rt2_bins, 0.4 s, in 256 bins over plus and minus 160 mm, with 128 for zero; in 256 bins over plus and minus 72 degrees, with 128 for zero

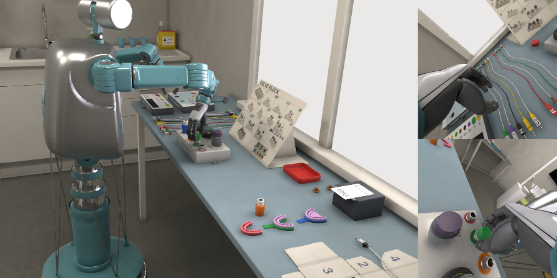R 440 -133 89, 0 0 -100, -81 -59 0, 36, tips 15 21 124, 24 72 125, 6 72 125. L 453 308 165, 0 0 -100, -100 0 0, 34, tips 15 -22 124, 24 -72 125, 6 -71 125. Base. Camera -140 -1689 716, 35 86 -36, 93 -36 3

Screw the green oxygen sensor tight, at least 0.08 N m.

0 128 128 128 128 128 128 188 128 133 128 128 124 128 128 124 128 128 128 128 128 128 128 165 128 128 128 128 128 128 128 128 128 128 128 128
